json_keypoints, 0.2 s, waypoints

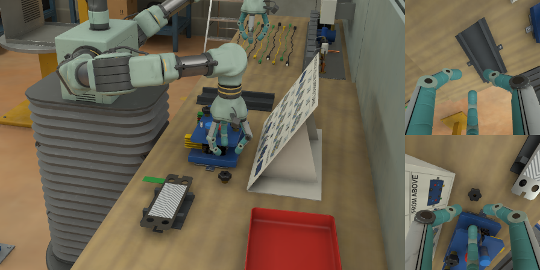R 511 -322 100, 0 1 -100, -99 16 1, 44, tips 0 -30 146, 26 15 147, -26 16 147. L 492 265 237, 0 0 -100, 0 -100 0, 44, tips 0 30 147, 26 -15 146, -26 -15 146. Base. Camera 684 -1395 692, -19 87 -46, 97 22 1
{"right": {"points": [511.9, -323.3, 219.8, 542.8, -327.2, 99.7, 479.9, -316.9, 100.0], "thumb": [0.0, -29.9, 146.4], "index": [25.7, 15.2, 146.6], "middle": [-25.5, 15.6, 146.9]}, "left": {"points": [492.1, 264.5, 357.4, 491.9, 232.8, 237.4, 491.9, 296.4, 237.4], "thumb": [0.0, 29.9, 146.7], "index": [25.8, -15.0, 146.4], "middle": [-25.6, -14.8, 146.4]}, "base": [0.0, 0.0, 0.000]}

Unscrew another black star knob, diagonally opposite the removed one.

{"right": {"points": [512.8, -272.6, 262.5, 536.0, -289.5, 141.7, 485.6, -250.5, 143.4], "thumb": [0.0, -30.0, 146.4], "index": [25.4, 15.3, 146.5], "middle": [-26.0, 16.1, 146.9]}, "left": {"points": [492.4, 265.0, 357.0, 492.1, 232.9, 237.0, 492.1, 296.9, 237.0], "thumb": [0.0, 30.1, 146.7], "index": [26.2, -15.1, 146.5], "middle": [-25.5, -15.3, 146.5]}, "base": [-0.1, 0.0, 0.000]}
